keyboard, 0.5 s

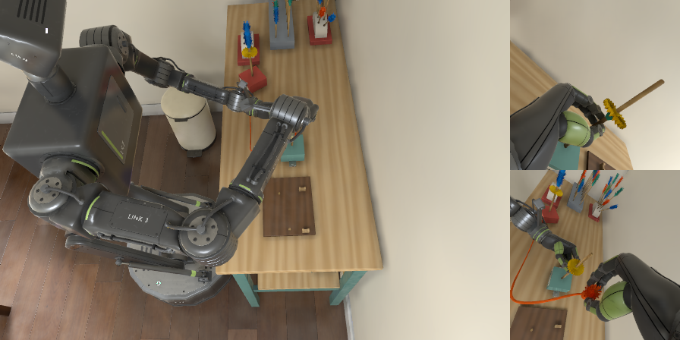R 43 777 553, 0 100 0, 32 0 95, 16, tips 15 31 124, 24 62 125, 6 61 125, -10 42 56, -22 42 51. L 45 928 659, 43 3 -90, -90 0 -43, 4, tips 16 -37 124, 24 -56 126, 7 -56 125, -10 -43 56, -22 -42 51. Base. Camera 1056, -7 87 48, 100 8 0

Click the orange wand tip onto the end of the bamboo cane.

R> d5 r16 w80 q4 x15 L> w1 x3
